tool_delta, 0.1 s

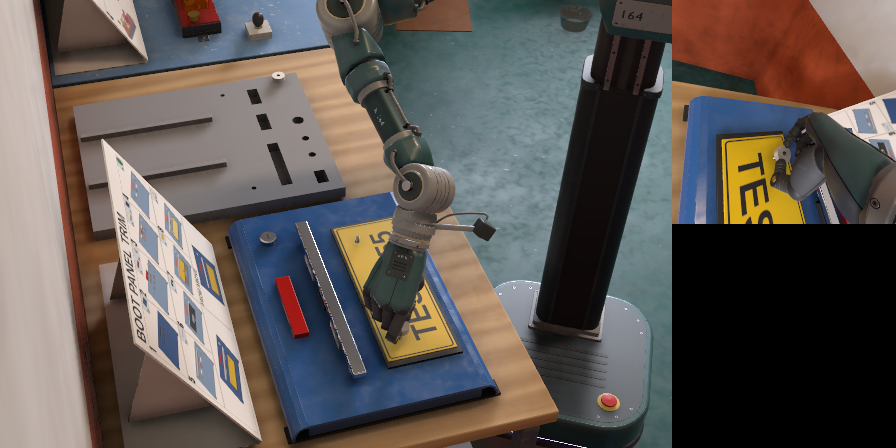R 107 1208 1062, -3 100 0, -38 -1 -92, 10, tips 19 29 107, 18 63 108, 6 45 63, -10 43 56, -22 42 51. Base. Camera 1271, 1 68 73, 100 -1 0

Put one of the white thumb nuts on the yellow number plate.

R500501502500500500490t500504497i501493497m500500500r500499500l500500500 B500500500
